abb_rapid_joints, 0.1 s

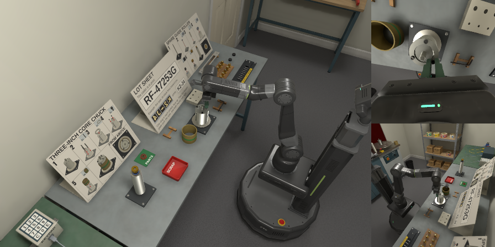R joints -21 27 55 0 98 2, 562 127 131, 1 0 -100, 33 -94 0, 9. Torso joints 185. Base. Camera 86 1146 1293, 33 -55 -76, -86 -52 0
MoveAbsJ [-21.5,26.6,55.1,-0.1,98.0,2.2], vmax, fine, tool0;
g_MoveTo 9.0;
Set_torso [185.5];
Set_base [0.0,0.0,0.0];

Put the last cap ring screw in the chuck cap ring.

MoveAbsJ [-21.4,26.5,55.0,0.0,98.2,31.2], vmax, fine, tool0;
g_MoveTo 0.0;
